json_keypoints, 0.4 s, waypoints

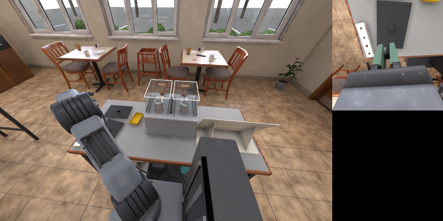R 486 -403 981, 4 -37 -93, -100 -9 0, 13. Base. Head -83 43. Camera -50 84 1529, 9 -73 -68, -99 -12 0
{"arm": {"points": [481.5, -357.9, 1092.6, 502.3, -401.5, 981.6, 469.4, -404.3, 981.4]}, "base": [0.0, 0.0, 0.000], "head": [-1.451, 0.750]}

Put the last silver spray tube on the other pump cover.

{"arm": {"points": [393.8, -407.2, 1157.8, 404.1, -452.6, 1046.7, 384.1, -452.4, 1046.6]}}
